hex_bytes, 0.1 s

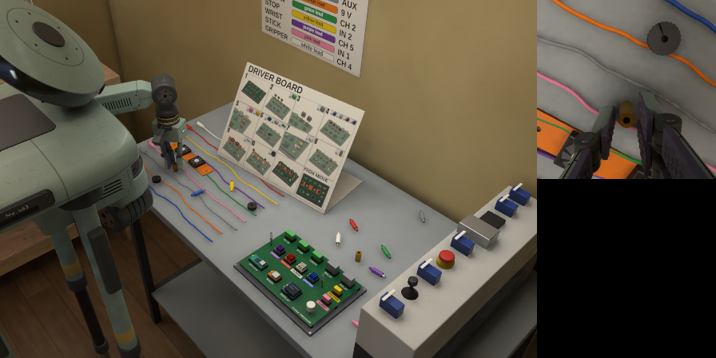R -286 961 1252, 0 100 0, -95 0 31, 20. Base. Camera 995, 0 63 77, 100 0 0

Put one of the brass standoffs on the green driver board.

800800800800800800FFF800800800
